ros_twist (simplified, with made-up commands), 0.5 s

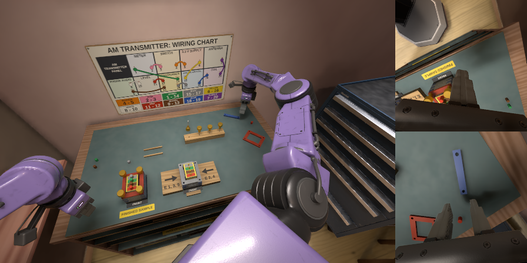R 434 -711 89, -1 2 -100, 49 -87 -2, 34. L 430 88 162, 0 0 -100, 91 41 0, 0. Base. Head -43 48. Camera 108 -54 663, 49 -46 -74, -68 -73 0

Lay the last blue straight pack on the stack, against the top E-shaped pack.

right_twist: {linear: {x: 0.000, y: 0.000, z: -0.042}, angular: {x: 0.00, y: 0.00, z: 0.00}}
right_gripper: {position: 0.034}
left_twist: {linear: {x: 0.000, y: 0.000, z: 0.000}, angular: {x: 0.00, y: 0.00, z: 0.00}}
left_gripper: {position: 0.000}
cmd_vel: {linear: {x: 0.000, y: 0.000}, angular: {z: 0.000}}
head: {pan: 0.00, tilt: 0.00}
